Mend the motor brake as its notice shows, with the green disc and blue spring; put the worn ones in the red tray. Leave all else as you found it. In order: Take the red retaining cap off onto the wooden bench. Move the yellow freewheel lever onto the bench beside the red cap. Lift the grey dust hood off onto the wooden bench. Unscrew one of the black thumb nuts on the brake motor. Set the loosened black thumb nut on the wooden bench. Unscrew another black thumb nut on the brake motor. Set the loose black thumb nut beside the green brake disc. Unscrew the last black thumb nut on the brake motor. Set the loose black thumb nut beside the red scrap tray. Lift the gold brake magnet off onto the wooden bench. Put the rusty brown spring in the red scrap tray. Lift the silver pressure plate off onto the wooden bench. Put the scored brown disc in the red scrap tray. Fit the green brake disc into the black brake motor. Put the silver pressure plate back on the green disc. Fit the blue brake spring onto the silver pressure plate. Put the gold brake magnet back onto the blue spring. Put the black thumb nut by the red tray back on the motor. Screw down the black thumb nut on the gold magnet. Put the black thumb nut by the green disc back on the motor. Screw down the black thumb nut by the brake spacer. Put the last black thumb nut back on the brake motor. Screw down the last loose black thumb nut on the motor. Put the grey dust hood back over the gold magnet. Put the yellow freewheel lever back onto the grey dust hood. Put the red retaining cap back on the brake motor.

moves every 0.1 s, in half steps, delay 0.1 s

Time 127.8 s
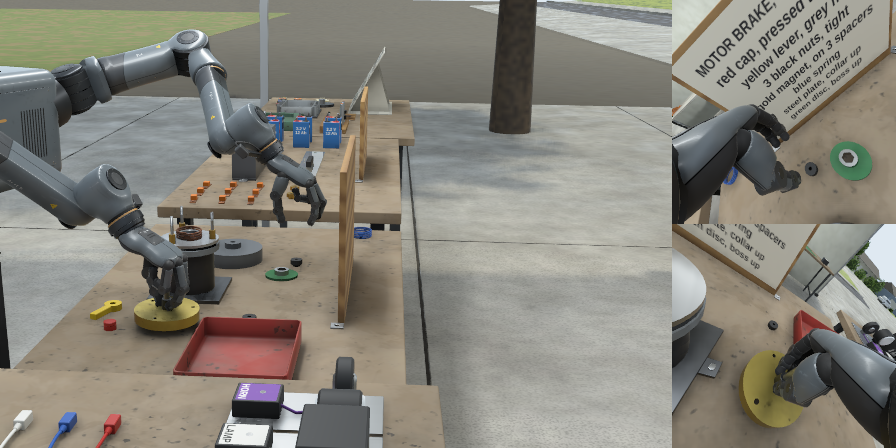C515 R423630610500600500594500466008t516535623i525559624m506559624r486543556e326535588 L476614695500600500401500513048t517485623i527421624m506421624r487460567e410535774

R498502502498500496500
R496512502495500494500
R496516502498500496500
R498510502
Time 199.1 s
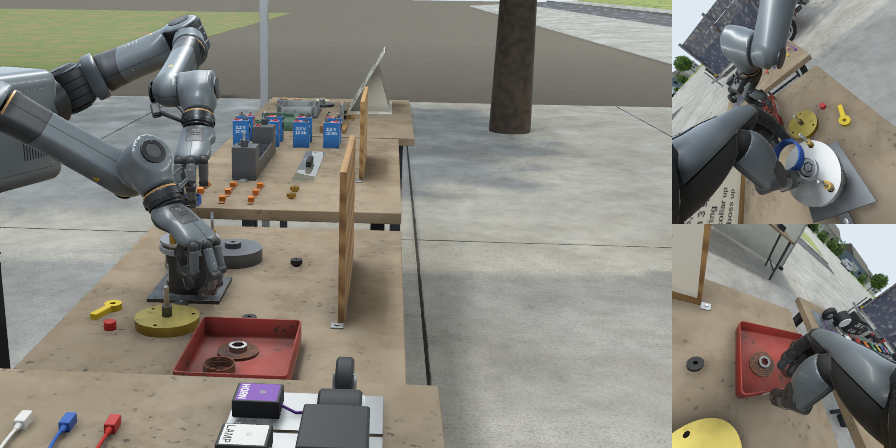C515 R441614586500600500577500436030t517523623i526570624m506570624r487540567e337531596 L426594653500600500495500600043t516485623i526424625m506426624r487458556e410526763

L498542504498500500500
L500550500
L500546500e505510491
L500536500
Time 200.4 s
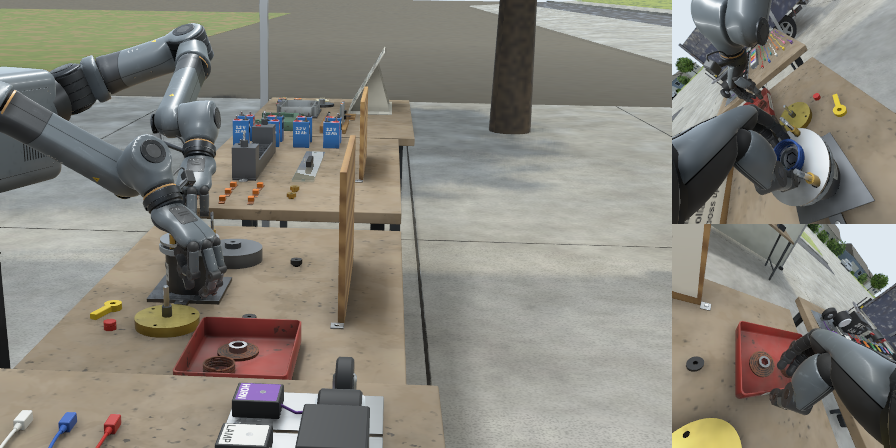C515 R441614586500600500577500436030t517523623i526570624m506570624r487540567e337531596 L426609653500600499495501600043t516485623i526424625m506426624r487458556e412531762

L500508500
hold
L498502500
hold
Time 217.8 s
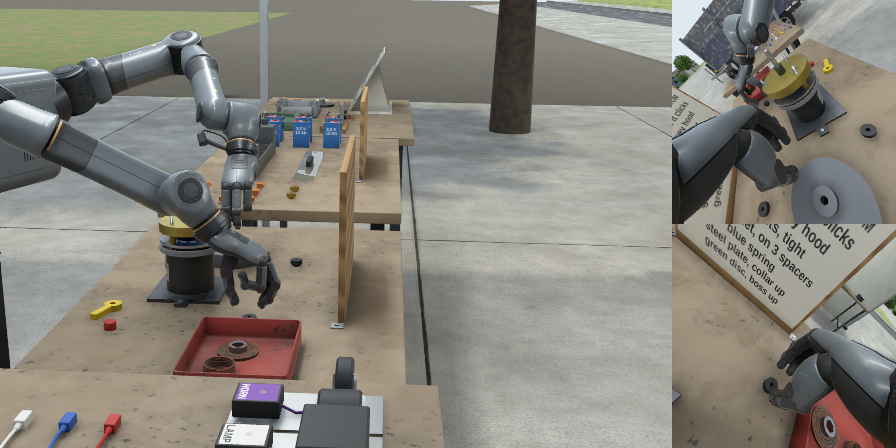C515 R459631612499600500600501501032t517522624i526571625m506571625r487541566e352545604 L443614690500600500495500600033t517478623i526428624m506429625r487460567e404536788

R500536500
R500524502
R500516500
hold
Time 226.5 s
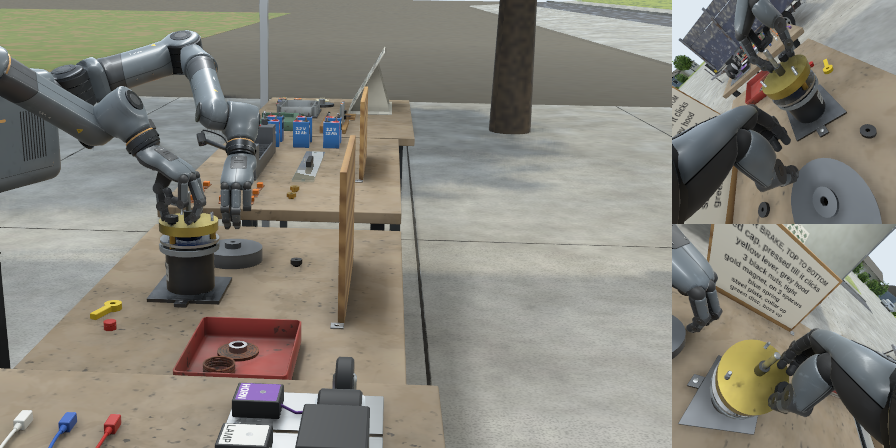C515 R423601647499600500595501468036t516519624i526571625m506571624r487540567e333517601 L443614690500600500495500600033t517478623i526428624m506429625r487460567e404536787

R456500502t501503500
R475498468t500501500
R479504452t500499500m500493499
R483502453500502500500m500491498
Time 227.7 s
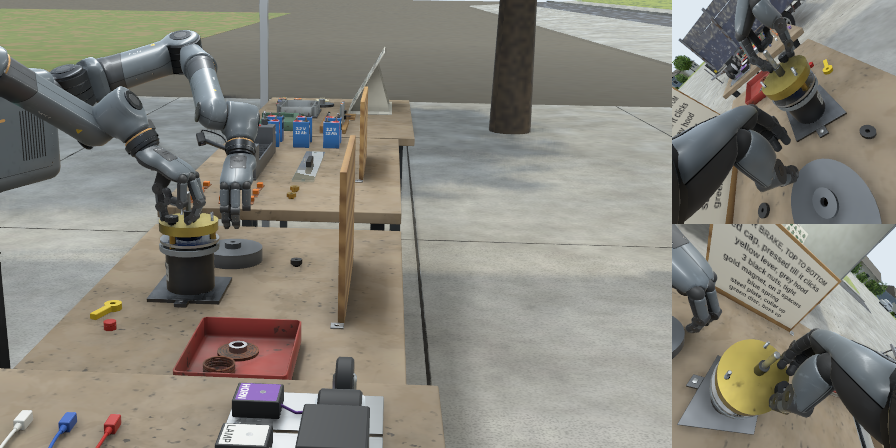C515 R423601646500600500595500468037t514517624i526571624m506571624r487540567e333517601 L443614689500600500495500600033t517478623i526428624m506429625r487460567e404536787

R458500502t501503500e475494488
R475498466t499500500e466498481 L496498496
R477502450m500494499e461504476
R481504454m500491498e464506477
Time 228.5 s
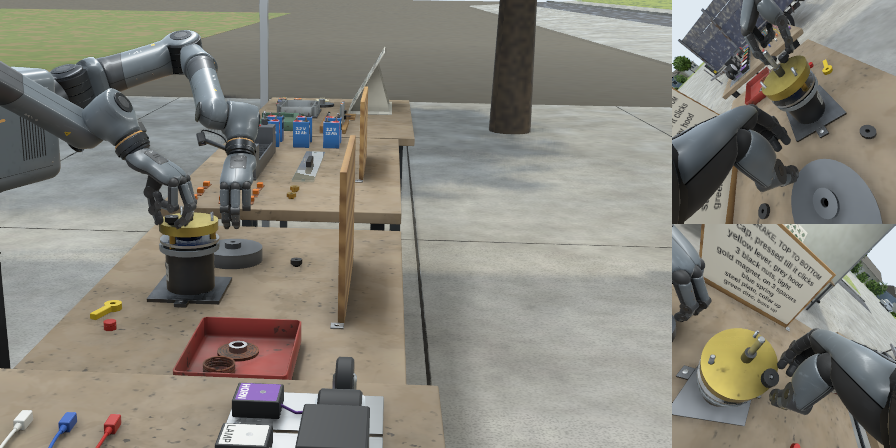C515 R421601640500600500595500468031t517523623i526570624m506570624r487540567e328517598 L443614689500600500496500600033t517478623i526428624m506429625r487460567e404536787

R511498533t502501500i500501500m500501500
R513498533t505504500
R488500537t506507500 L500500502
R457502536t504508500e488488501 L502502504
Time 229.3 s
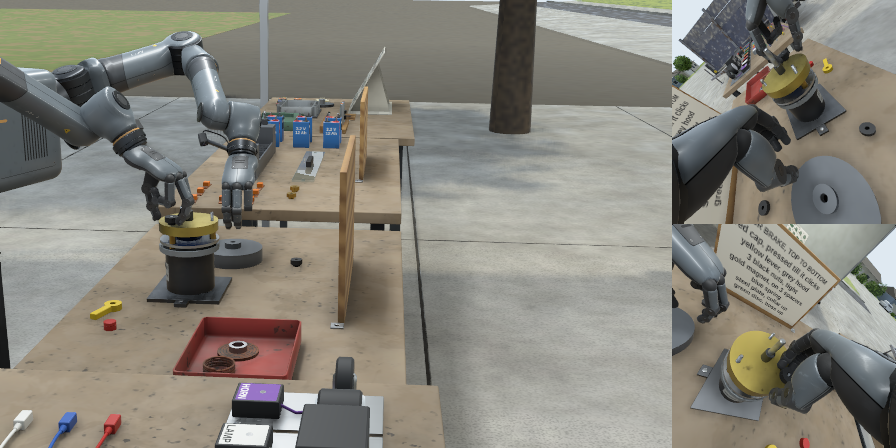C515 R417601647500600500595500469034t518524624i526571624m506578626r487540567e329516599 L443614690500600500496500600033t517478623i526428624m506429625r487460567e404536788

R515502464 L498498498
R551500483i499492499m500499500e532500515
R545500508m500501500e536496521
R519502528i500499500e524496516 L504502504
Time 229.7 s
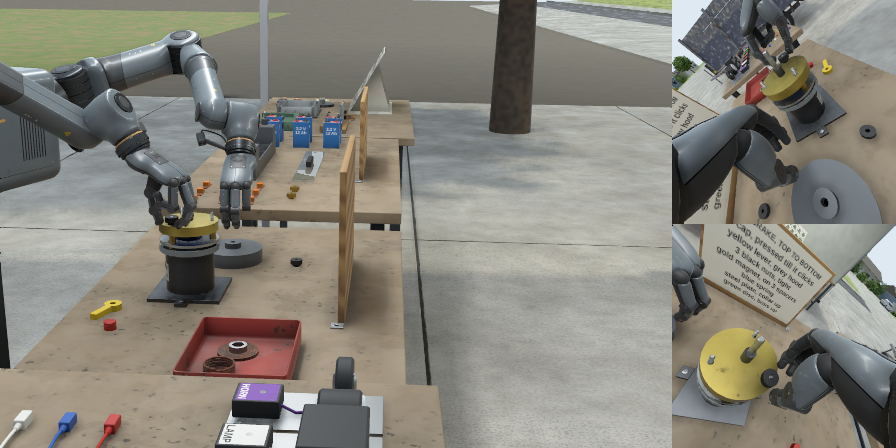C515 R421601640500600500595500468031t517523624i526571624m506570624r487540567e328517597 L443614689500600500496500600033t517478623i526428624m506429625r487460567e404536787

R511500533t502501500i500501500
R511498535t505504500
R488500539t506507499 L500502504
R457502536t505508499 L502502504
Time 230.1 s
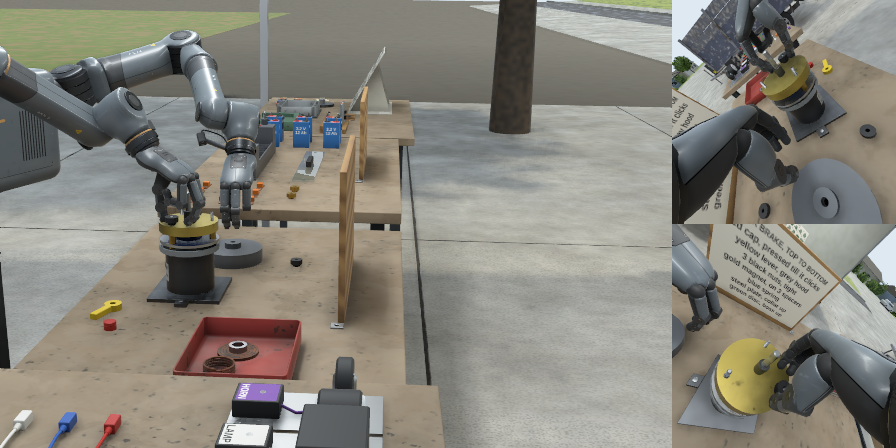C515 R423601646500600500595500468035t516519624i526571624m506571624r487540567e333517601 L443614689500600500496500600033t517478623i526428624m506429625r487460567e404536787

R458500504t501503499e475494488 L500500500
R474498464t499500500e466498481 L498498496
R477502450m500494499e459504474 L498498496
R481502454m500491498e464506477
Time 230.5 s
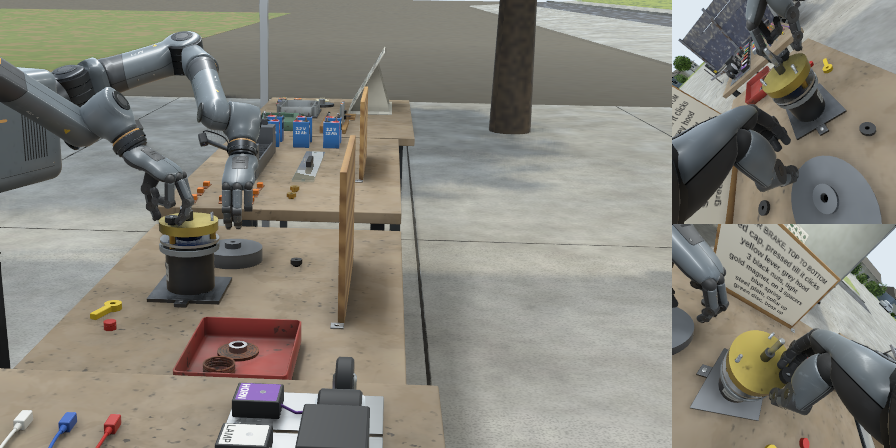C515 R417601646500600500595500469035t518524623i526574625m506576625r487540567e329516599 L443614690500600500496500600033t517478623i526428624m506429625r487460567e404536788

R515502464t500499501i499494500m500495499e496504496 L498498496
R549502483i499492500m500499500e532502515
R543500508m500501500 L500500502
R519500528i500499500
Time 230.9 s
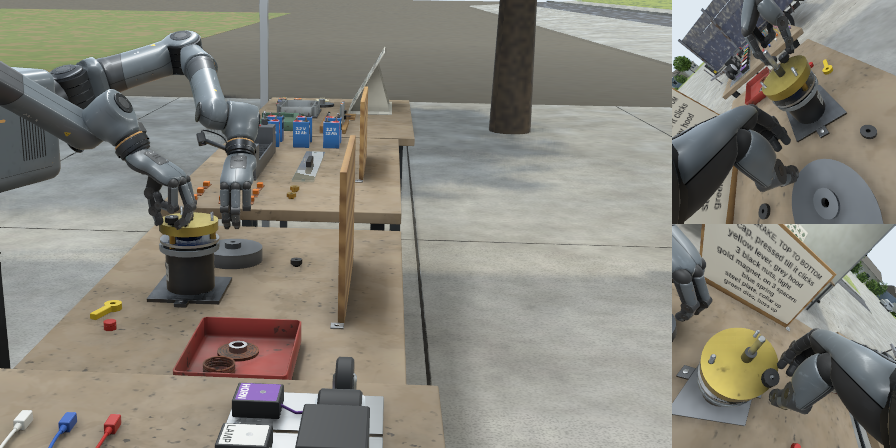C515 R421601640500600500595500468031t517522624i526571625m506570624r487540567e328517598 L443614689500600500496500600033t517478623i526428624m506429625r487460567e404536787

R511498533m500501500
R513498533t504505499
R488500537t505507499i500501500 L502500504
R457502534t503508499
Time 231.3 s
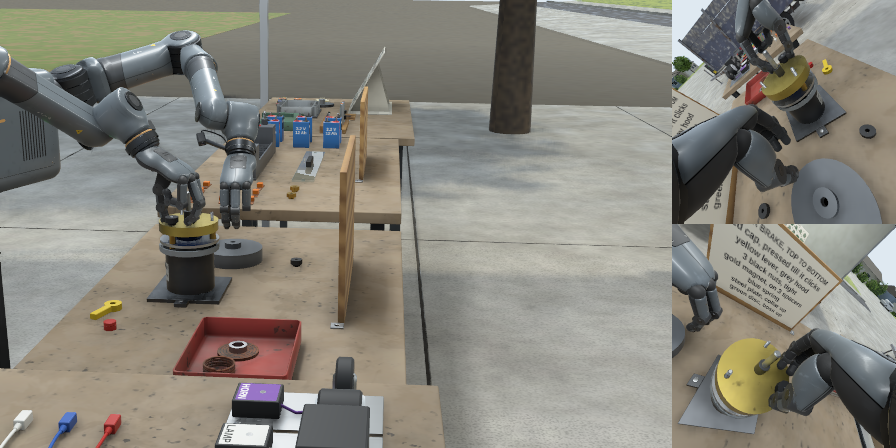C515 R423601647500600500595500468034t516520624i526570625m506571624r487540567e333517601 L443614689500600500496500600033t517478623i526428624m506429625r487460567e404536787

R458500502t501502500e475494488 L500500500
R475500466t499500500e468498481 L496498496
R477502450t499498500e461504476
R480502456m500491498e464506477
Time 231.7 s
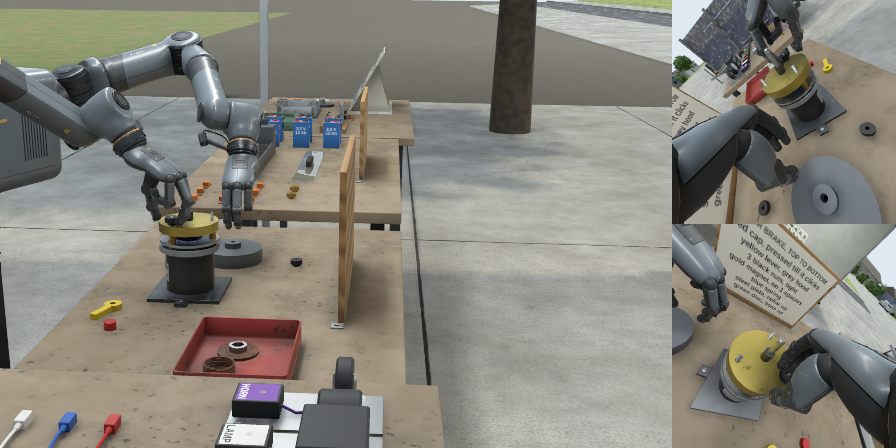C515 R417601646500600500595500469035t518524623i526574625m506577626r487540567e329516599 L443614690500600500496500600033t517478623i526428624m506429625r487460567e404536788

R502502482e498502498 L498498498
R527502511i499491498m500499500e532498519 L498498498
R528502519i499492498
R515500511m500502501 L502502504
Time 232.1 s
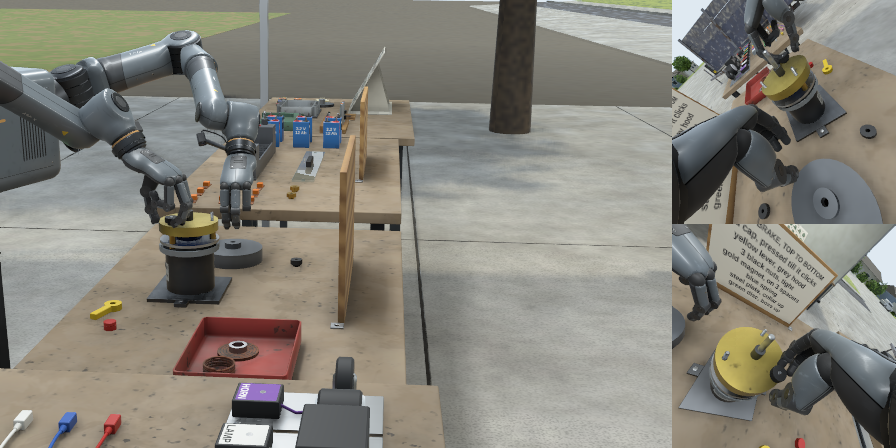C515 R418601644500600500595500468031t517522623i526571624m506570624r487540567e328516598 L443614689500600500496500600033t517478623i526428624m506429625r487460567e404536787

Ri500500501
Ri500502501
hold
Ri500501500
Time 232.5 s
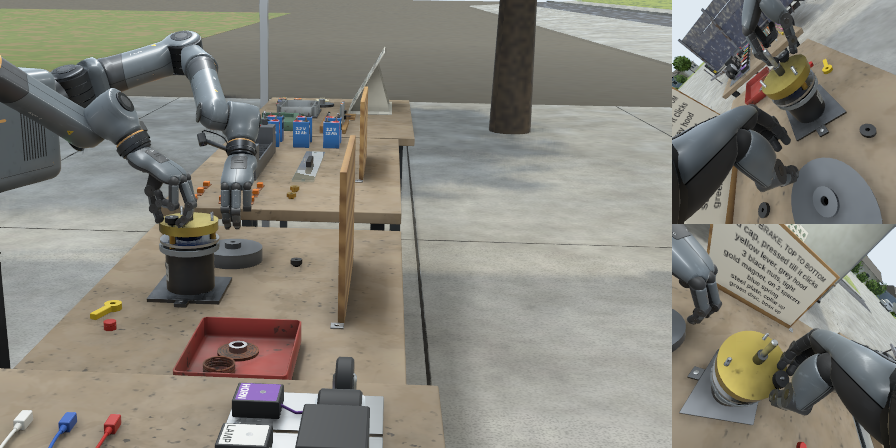C515 R419601644500600500595500468032t517522623i526570625m506571625r487540567e330516599 L443614689500600500496500600033t517478623i526428624m506429625r487460567e404536788

Ri500501500
hold
R500500500
hold
hold
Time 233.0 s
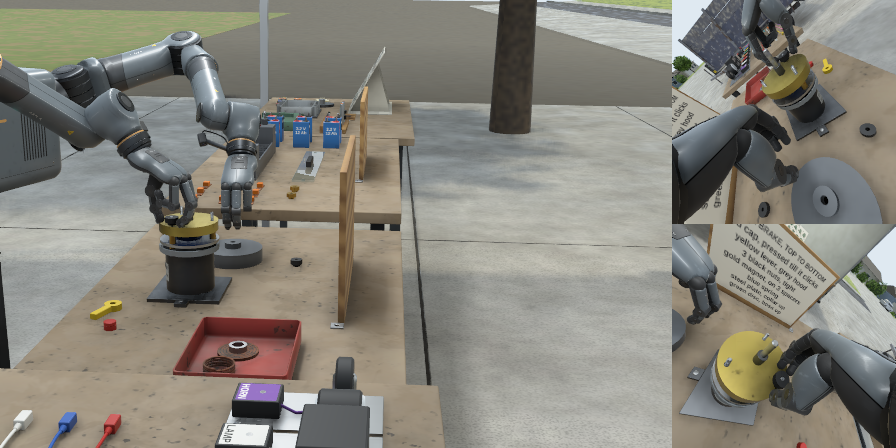C515 R420601644500600500595500468032t517522623i526571625m506571625r487540567e330516599 L443614690500600500496500600033t517478623i526428624m506429625r487460567e404536788

R510498497
R520496496
R525498508
R520498520t500503500
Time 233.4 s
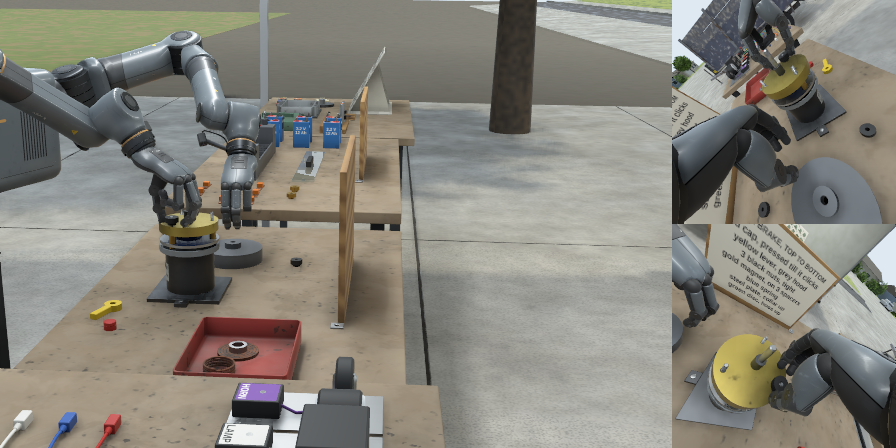C515 R422601644500600500595500468037t516518624i526571625m506571625r487540567e331517600 L443614690500600500496500600033t517478623i526428624m506429625r487460567e404536788

R487498531t501507500
R455500532t501508500
R456500504t501503500e475492488
R475498468t500500499e468496483
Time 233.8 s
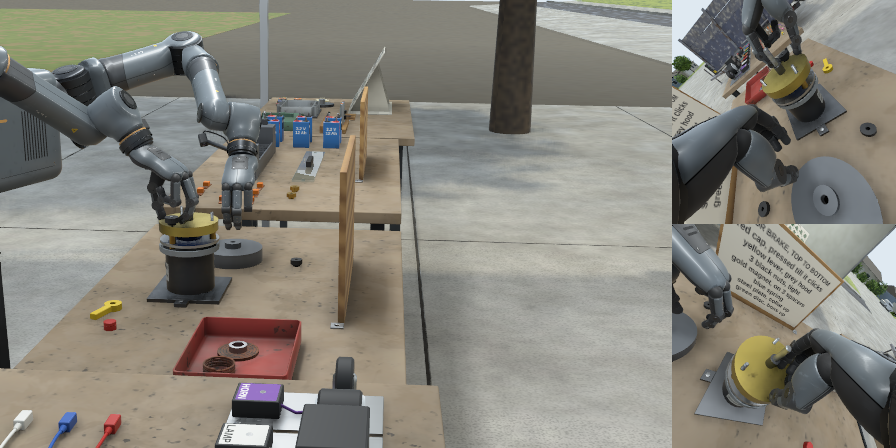C515 R418601650500600500595500469033t517524624i526571625m506575626r487540567e332516601 L443614690500600500496500600033t517478623i526428624m506429625r487460567e404536788

R479502452t500498500m500493498e462504478
R481502454m500491497e464506477
R515502464i499494499m500494498e497506494
R551502483i499492499m500499500e531504513 L498498498
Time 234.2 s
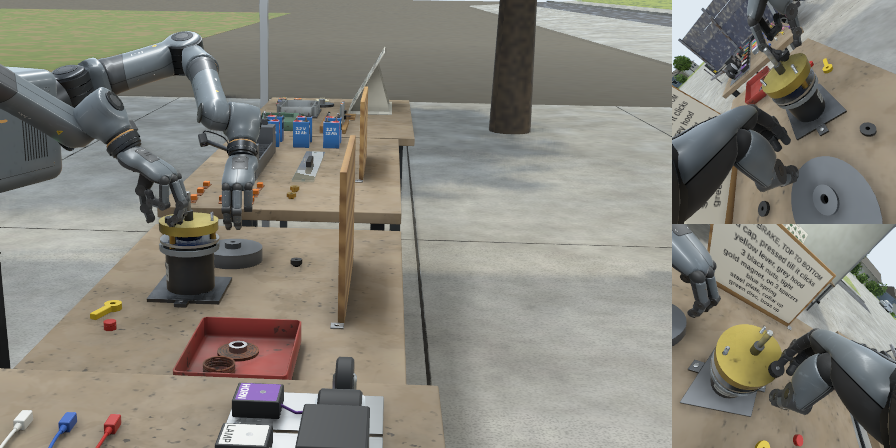C515 R416601641500600500595500469034t517522624i526576625m506570624r487540567e325516597 L443614690500600500496500600033t517478623i526428624m506429625r487460567e404536788

R545502510m500501501e536500521
R519502528i500499500
R511498533i500501500 L500498502
R513498533t505506499 L498498502
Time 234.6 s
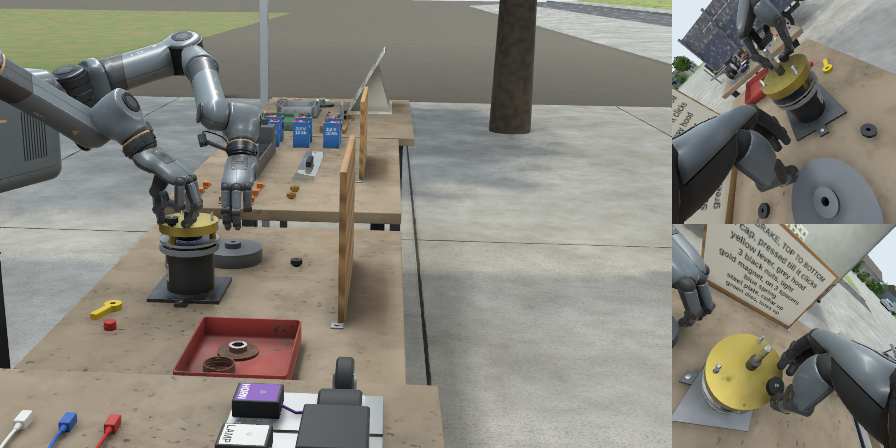C515 R422601643499600500595501468037t513517624i526570624m506570625r487540567e331517600 L443614689500600500496500600033t517478623i526428624m506429625r487460567e404536787

R488500537t505508499 L502500504
R457500534t504509499
R456498504t501502500e475492488
R475498466t499499500e468498481 L496498496
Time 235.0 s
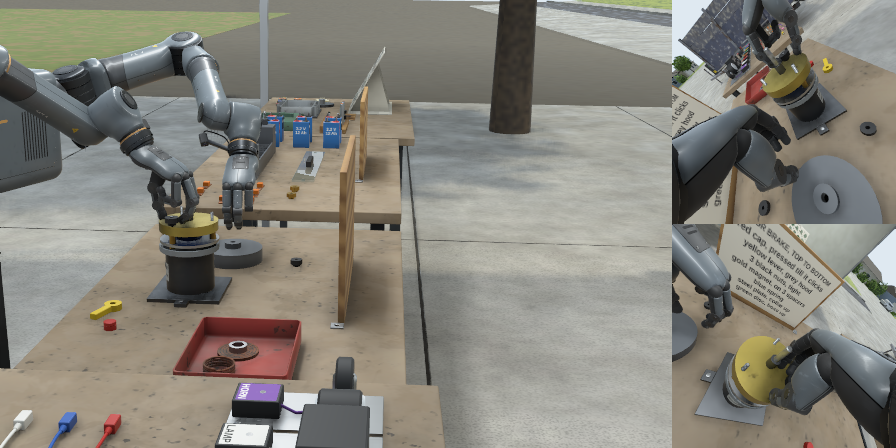C515 R418601650500600500595500469032t518524623i526571624m506574626r487540567e332516601 L444614690500600500496500600033t517478623i526428624m506429625r487460567e404536788

R477502450e461504476
R481502452m500491497e464506477
R517502464m500494498e495504494 L498498496
R549502483i499492500m500499500e531504513
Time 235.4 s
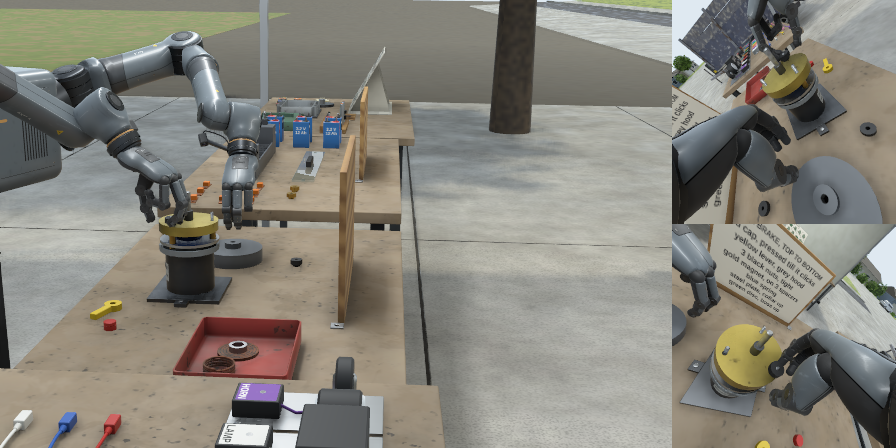C515 R416601641500600500595500469034t517523623i526575625m506570624r487540567e325516597 L443614690500600500496500600033t517478623i526428624m506429625r487460567e404536788

R543500508i500497500m500501501e534500519
R519502528i500499500m500502501 L502502504
R511498533i500501500 L500500504
R513498533t505505501
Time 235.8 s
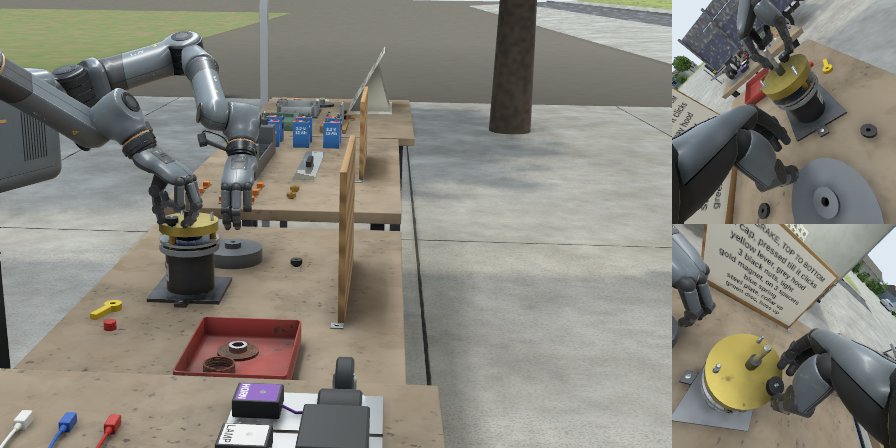C515 R422601643499600500595501468036t513517623i526570625m506571625r487540567e331517600 L443614689500600500496500600033t517478623i526428624m506429625r487460567e404536787

R488500537t506508500 L502502504
R457502536t504508500
R458500504t501502500e475492488
R474498464t499499500e466496481 L496496496
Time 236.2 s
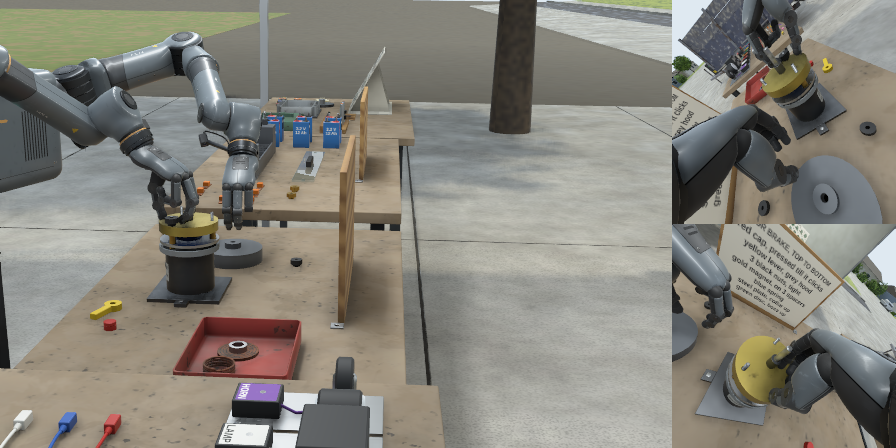C515 R418601650500600500595500469032t518524624i526571625m506574626r487540567e332516601 L444615690500600500496500600033t517478623i526428624m506429625r487460567e404536788

R477502450m500494498
R481502454m500491498
R516502462i499494499m500493498 L498498498
R550500481i499491499m500499500 L498498498
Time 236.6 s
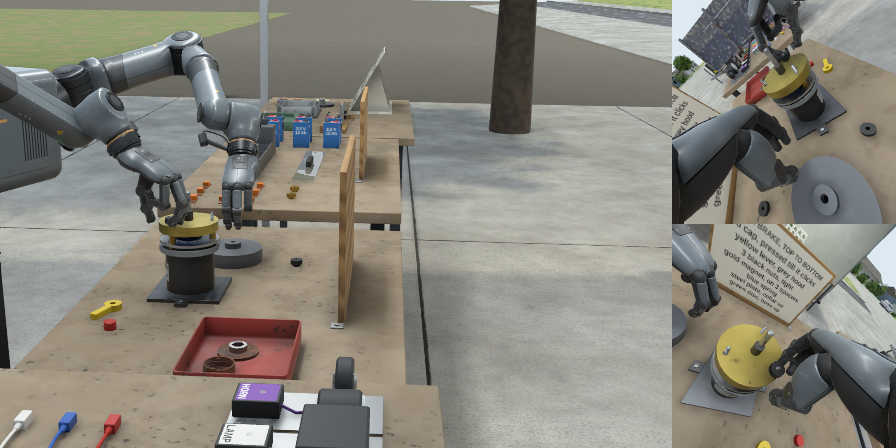C515 R416601641500600500595500469034t517523624i526576625m506570624r487540567e325516597 L443614690500600500496500600033t517478623i526428624m506429625r487460567e404536788

R543500508i500497499m500501500
R517502529m500502501
R511498533i500501500e524492520 L500500502
R513498533t505505500
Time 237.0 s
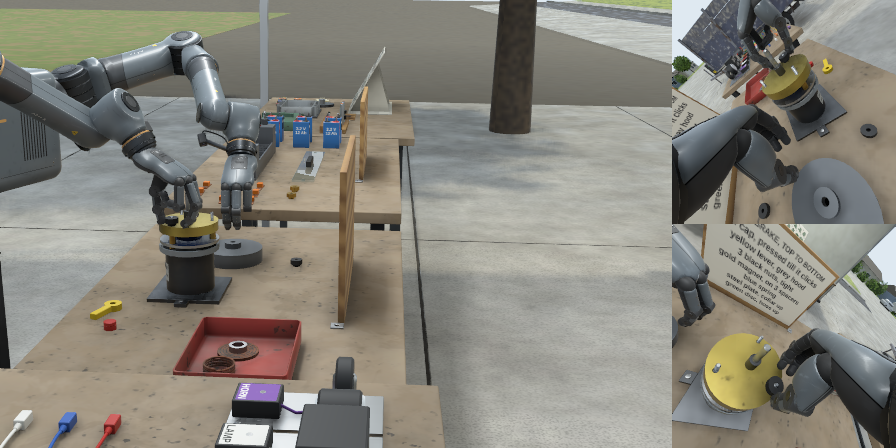C515 R422601643499600500595501468036t513518624i526570624m506570625r487540567e330517599 L443614689500600500496500600033t517478623i526428624m506429625r487460567e404536787

R488498541t506508500 L502500504
R457500538t505509499 L503502506
R458500504t501503499 L500500502
R474498464t499499500 L496498496
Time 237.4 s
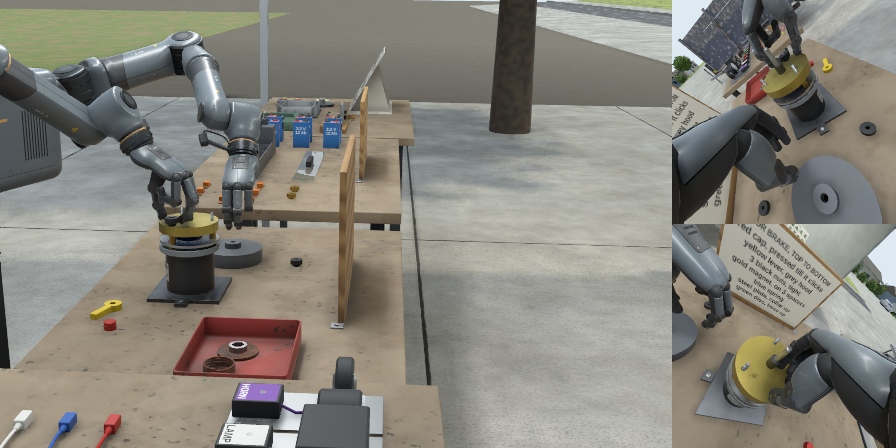C515 R418601650500600500595500469032t518524623i526571625m506574626r487540567e332516601 L444614690500600500496500600033t517478623i526428624m506429625r487460567e404536788

R477502448m500494498e460502478
R481504450m500491497e462500482 L498498496
R514502462m500493498e496504496 L498498496
R548500481i499492499m500499500e531504513
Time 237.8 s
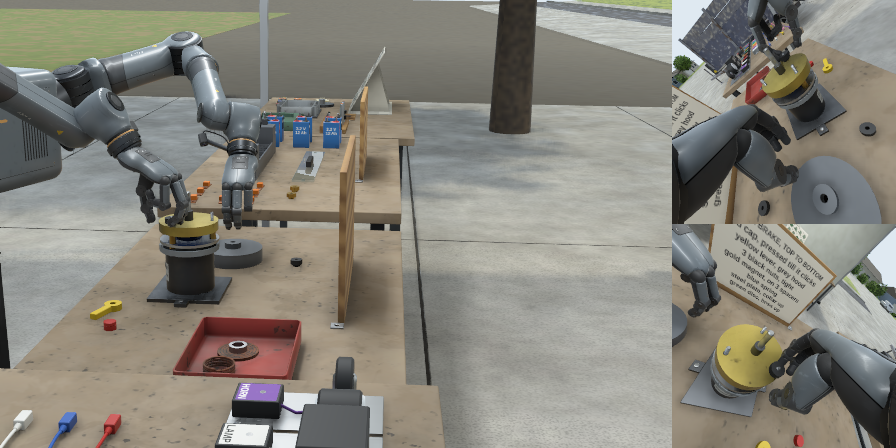C515 R416601641500600500595500469034t517522624i526576625m506570624r487540567e325516597 L443614690500600500496500600033t517478623i526428624m506429625r487460567e404536788

R543500506e536500519
R519502528i500499500m500502501 L505502506
R513498535i500501500
R513498535t505504500
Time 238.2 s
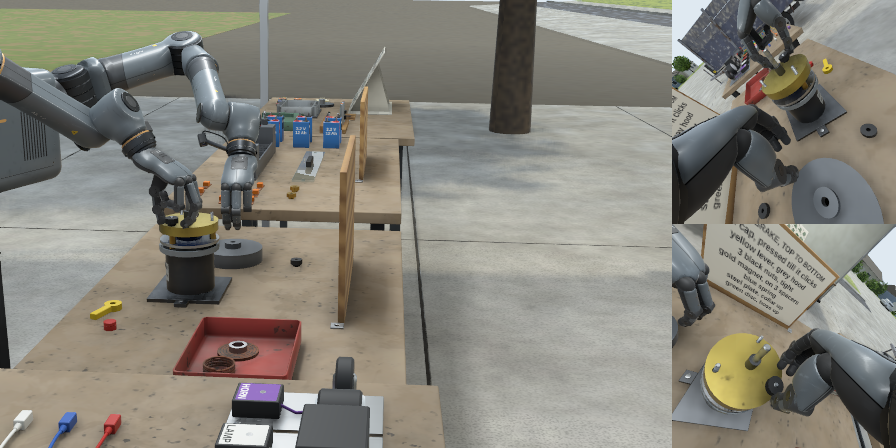C515 R422601643499600500595501468036t513518624i526570624m506571625r487540567e330516600 L443614689500600500496500600033t517478623i526428624m506429625r487460567e404536787

R488498541t507508499 L500500502
R457500536t505509499
R458500502t501503500e473492489
R474498464t499499500e466498481 L496498496
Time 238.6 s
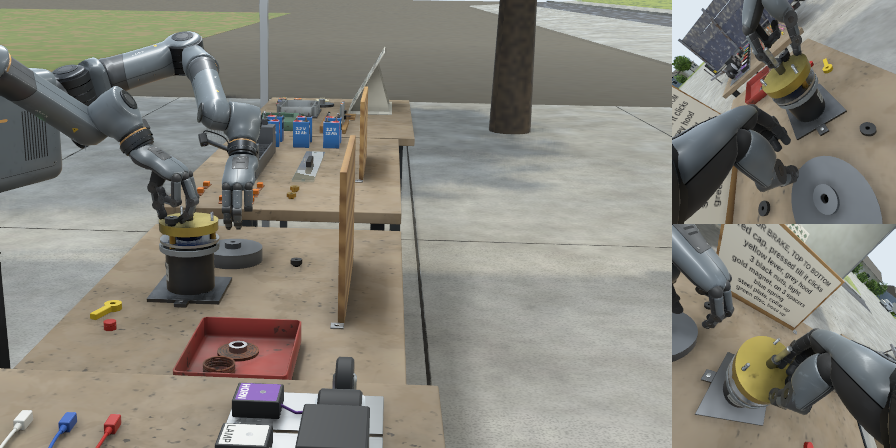C515 R418601650500600500595500469032t519524623i526572624m506574626r487540567e333516601 L443614690500600500496500600033t517478623i526428624m506429625r487460567e404536788

R477502448m500494498e461504476
R479502454m500491497
R504504480i500495500m500492498
R527504511500494500500t499500500i499491499m500499500 L498498496
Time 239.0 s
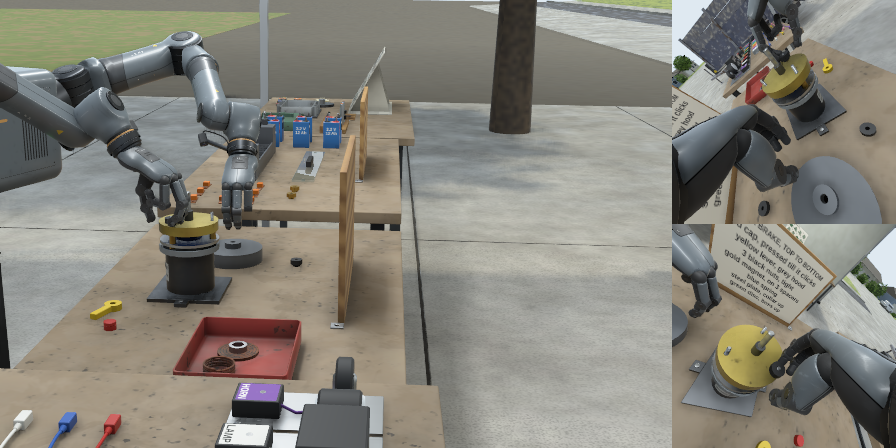C515 R416601642500600500595500469035t517523623i526577625m506570624r487540567e325516597 L443614690500600500496500600033t517478623i526428624m506429625r487460567e404536788

R528502517498458500500i499492499m500501501 L500500500
R513500509498428500500i500497500m500502501e479504488 L502502504
R502498500500446500500i500501500 L500500502
R500496496502480498500
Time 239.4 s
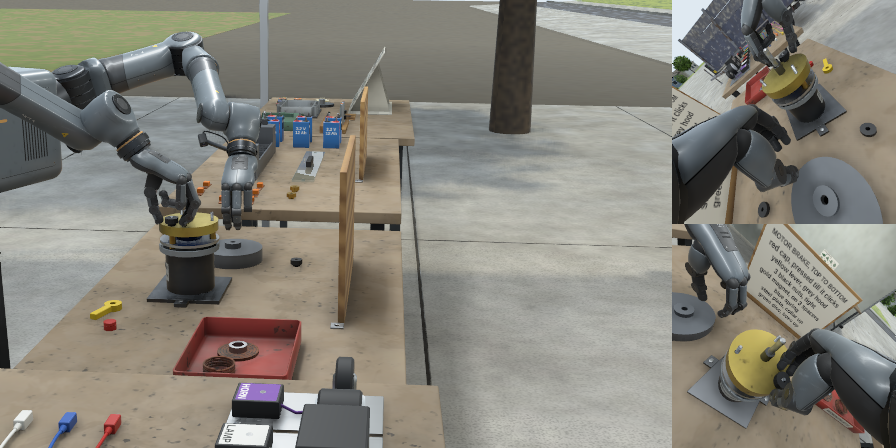C515 R420601644500600499600500502031t517523623i526569624m506570625r487540567e326517597 L443615690500600500496500600033t517478623i526428624m506429625r487460567e404536788

hold
Rt500502500i500498500m500497500
Rt500505500i500496500m500495500
Rm500495500
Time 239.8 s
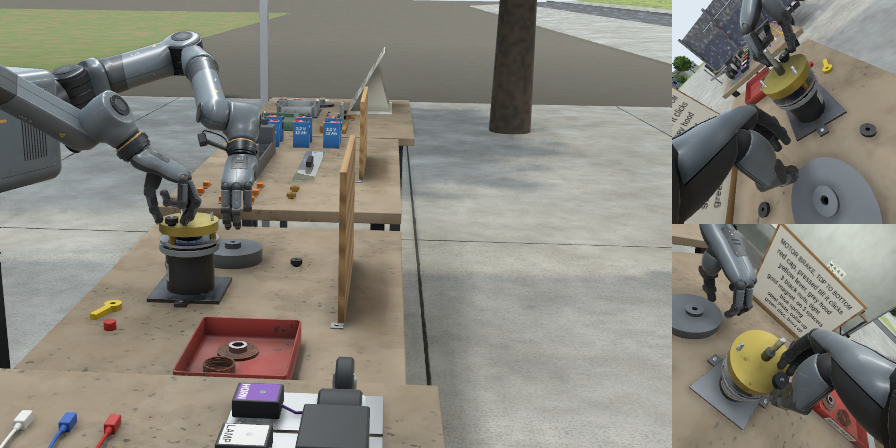C515 R420601644500600500600500506030t517523623i526570624m506569625r487540567e325517596 L443614690500600500496500600033t517478623i526428624m506429625r487460567e404536788

Rt500504500i500496500m500495500
Rt500499500i500496500m500495500
R500500500i500496500m500494500
Ri500496500m500494500
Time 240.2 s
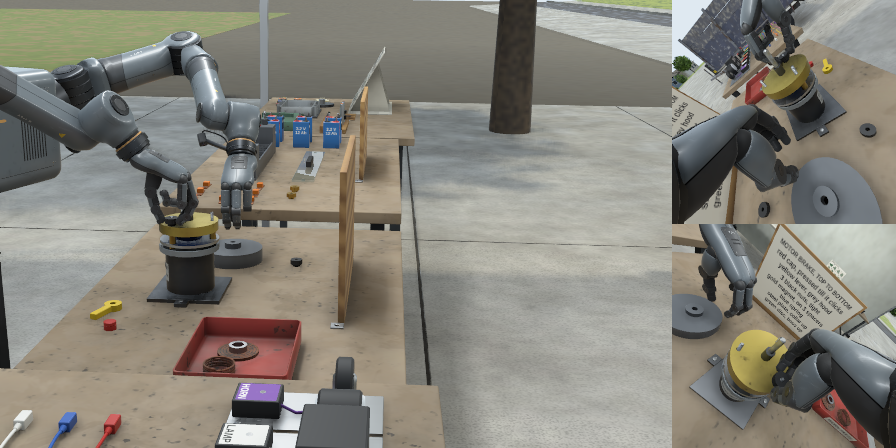C515 R420601644500600500600500506021t517526623i525565624m506563625r487540567e325517596 L443614690500600500496500600033t517478623i526428624m506429625r487460567e404536788

Ri500496500m500499499
Rt501512498i500496499m500495497r500500499
Rt502523493i499491496m500490494r500500497
Rt504534487i499485494m500484492
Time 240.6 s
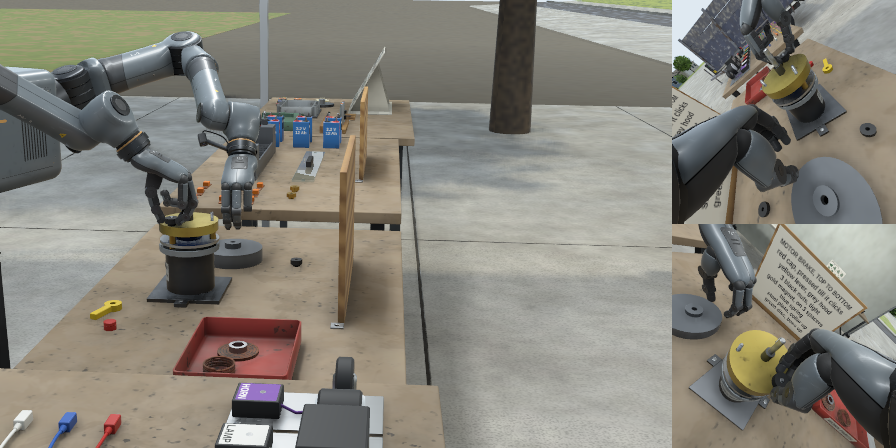C515 R420601644500600500600500506018t517527623i525562625m506561624r487540566e325517596 L443614690500600500496500600033t517478623i526428624m506429625r487460567e404536788

Rt503525491i499488495m500487494r500500497
R500498500500504500500t503521493i499489496m500489495r500500497
R500500500500532500500r500500497
R500500502500562502500r500500497
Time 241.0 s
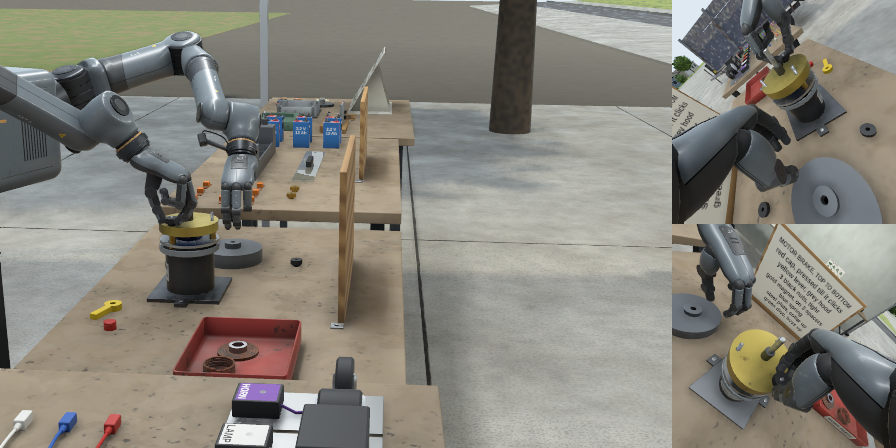C515 R420601644500600500600500501016t516529623i525563624m506560624r487540562e325517596 L443614690500600500496500600033t517478623i526428624m506429625r487460567e404536788

R500500502500574500500e541488530
R500500500500576500500t506524492i499487496m500488495r500500497
R500500500500576500500t508528490i499486496m500486494
R500500500500570500500t509531488i499485495m500484493r500501498e549486548
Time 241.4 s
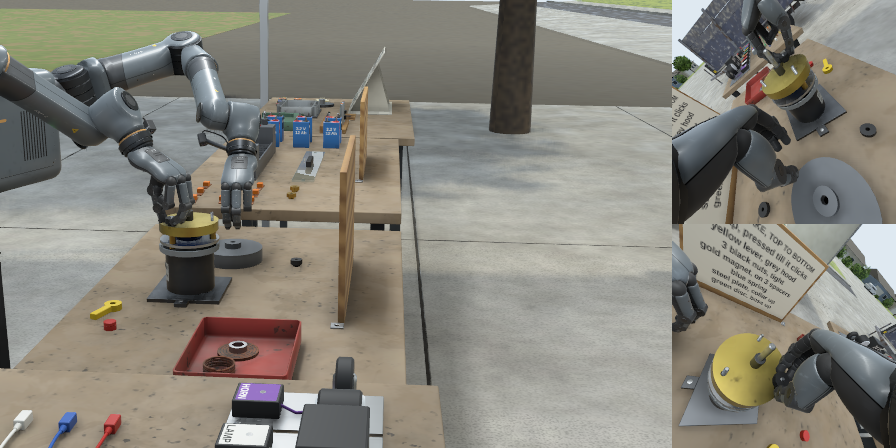C515 R420601644500600500586500448015t513529623i525562624m506560624r487540559e332516601 L443614690500600500496500600033t517478623i526428624m506429625r487460567e404536788

R498500500500544500500m500484492
Rt510531487r500501499
Rm500483491r500501499
hold
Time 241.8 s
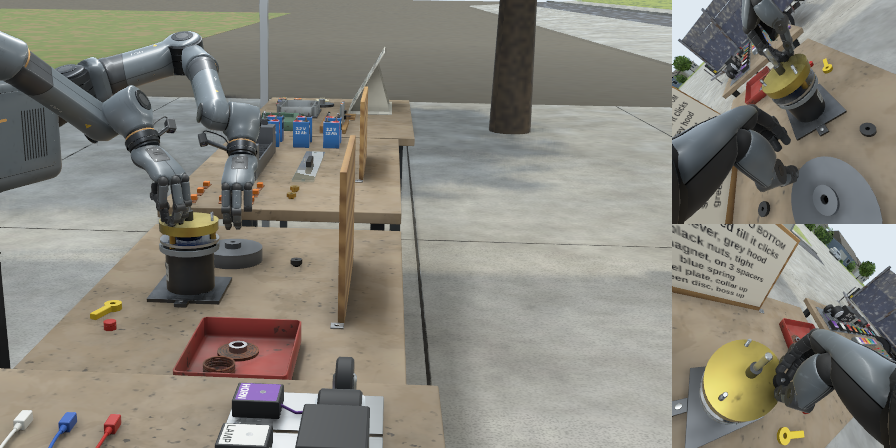C515 R420601644500600500569500428015t512530623i525561624m506561624r487541557e339514607 L443614690500600500496500600033t517478623i526428624m506429625r487460567e404536788

R498500500500502502500t508524492i499490496m500487494
Rt503508498i500496499m500495498
Rt500499500i500501500m500501500
R498500500500500500500t500499500i500501500m500501500
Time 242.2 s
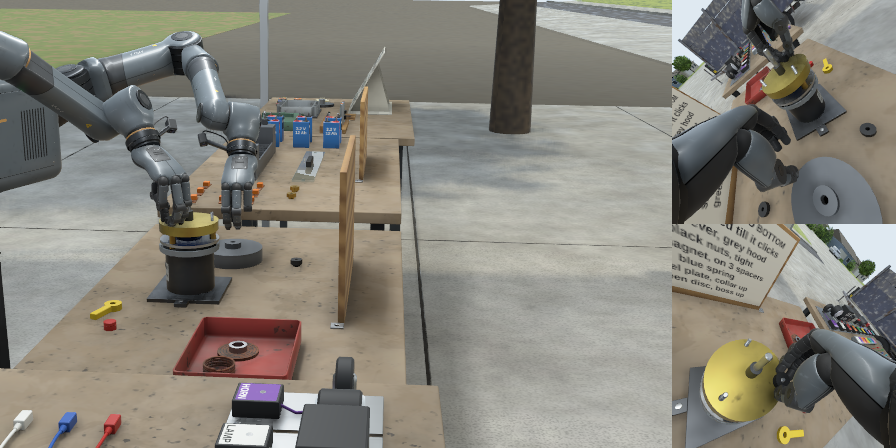C515 R420601644500600500569500427016t512529623i525561624m506562625r487542557e339514608 L443614690500600500496500600033t517478623i526428624m506429625r487460567e404536788

Rt500498500i500502500m500501500
Rt500498500i500502500m500501500
Rt501495500i501505500m500507500r500499502
Rt503495500i501508500m500509499r500499505
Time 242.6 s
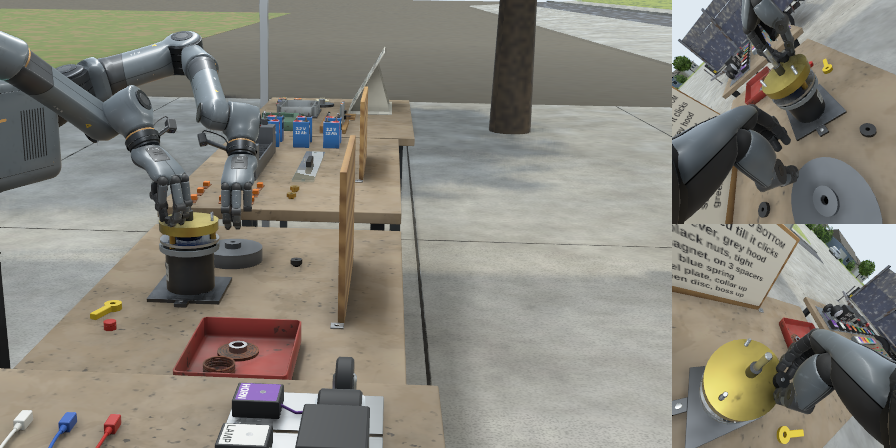C515 R420601644500600500569500427021t512526623i525564624m506564625r487542557e339514608 L443614690500600500496500600033t517478623i526428624m506429625r487460567e404536788

Rm500507499r500499505
Rt503499501i500504500m500502500r500499506
R500500500500494500500r500499505
R500500498500468500500i500499500
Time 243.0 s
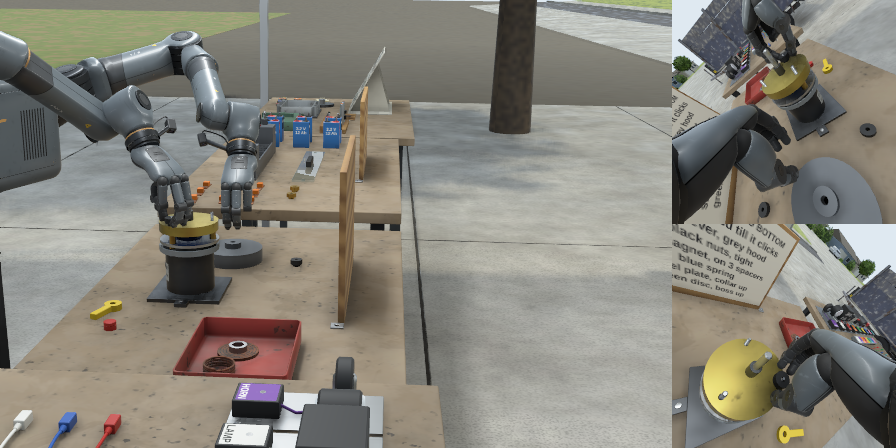C515 R420601644500600500569500428033t515522623i526572624m506572624r487540563e339514608 L443614690500600500496500600033t517478623i526428624m506429625r487460567e404536788

R500500498500440500500t501500500r500500502
R498498498500426500500e452512458
R498498498500424500500r500500501
R500500500500424498500
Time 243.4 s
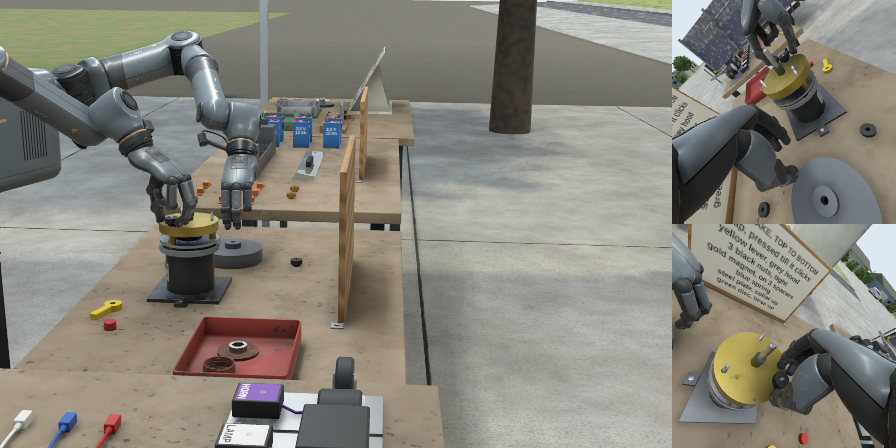C515 R420601644499600500594501465032t516522624i526571624m506571625r487540566e332516601 L443614690500600500496500600033t517478623i526428624m506429625r487460567e404536788

R502500502500428498500e466506479
R500498500500456500500
R500498500502486500500
hold
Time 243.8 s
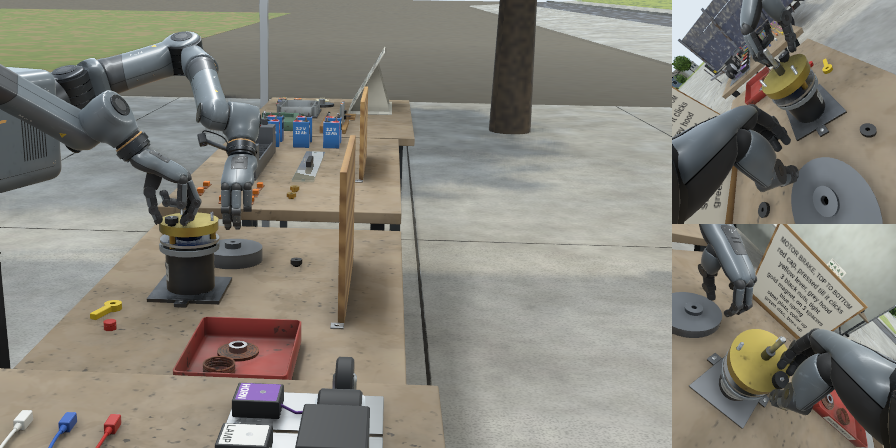C515 R420601644500600499600500506032t517522624i526571624m506571625r487540567e325517596 L443614690500600500496500600033t517478623i526428624m506429625r487460567e404536788

R500500500t500503500i500498500m500497500
Rt500505500i500496500m500495500
Rm500495500
Rt500504500i500496500m500495500
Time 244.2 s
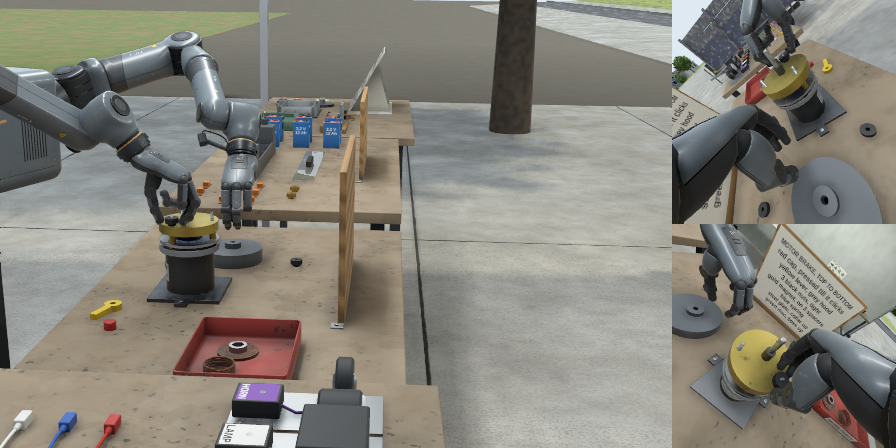C515 R420601644500600500600500506026t517525624i525568624m506568625r487540567e325517596 L443614690500600500496500600033t517478623i526428624m506429625r487460567e404536788

Rt500504500i500496500m500495500
Rt500499500i500496500m500495500
Ri500496500m500495500
Rt500502499i500501500m500499499
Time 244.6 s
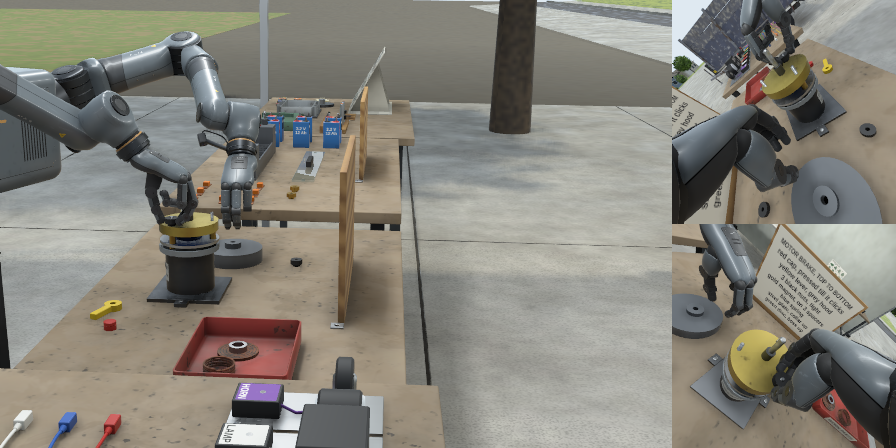C515 R420601644500600500600500506020t516527624i525564624m506563625r487540567e325517596 L443614690500600500496500600033t517478623i526428624m506429625r487460567e404536788

Rt501515496i500495498m500494497r500500499
Rt503528491i499489496m500489494r500500497
R500500500500504500500t504535486i499484494m500484492
R500500500500532500500r500500497
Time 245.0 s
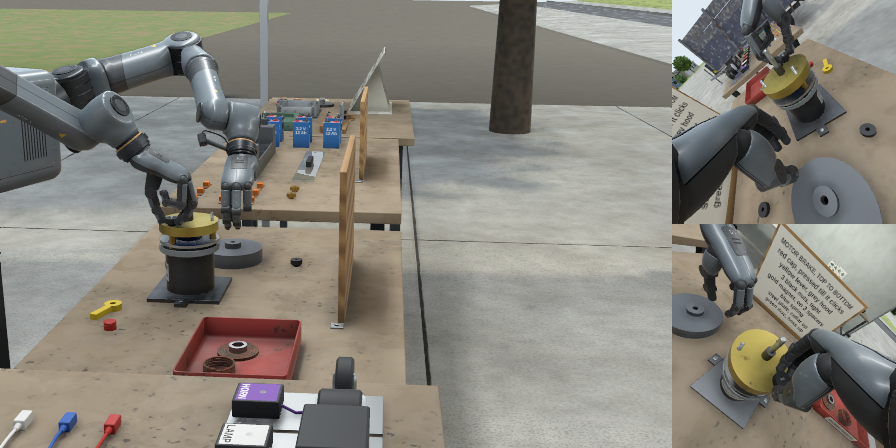C515 R420601644500600500600500505016t516529623i525563624m506561624r487540565e325517596 L443614690500600500496500600033t517478623i526428624m506429625r487460567e404536788

R500498502500562500500i499484494r500500497
R502498502500574500500t507532487r500500497e539488528
R502500500500576500500r500500497
R500500498500576500500i499487495m500483492r500500497
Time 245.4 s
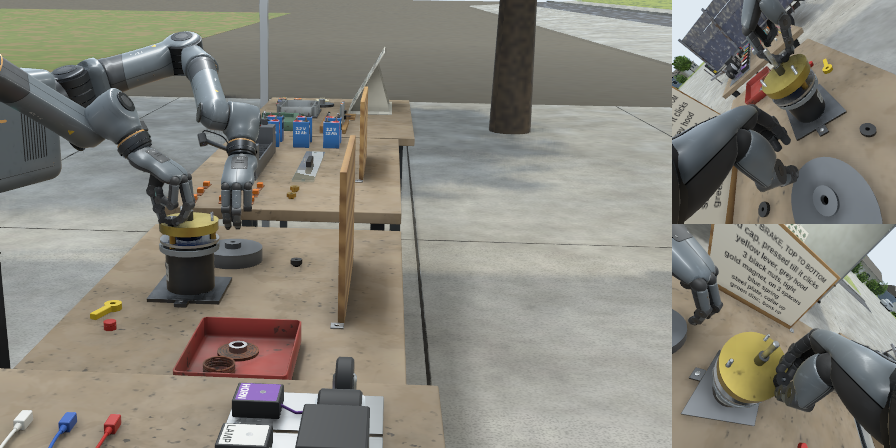C515 R420601645500600500592500462015t511530623i525561623m506562624r487540561e330517599 L443614690500600500496500600033t517478623i526428624m506429625r487460567e404536788

R498500498500572500500t512532487e547486546
R498500498500546500500t514532487r500501498
hold
hold
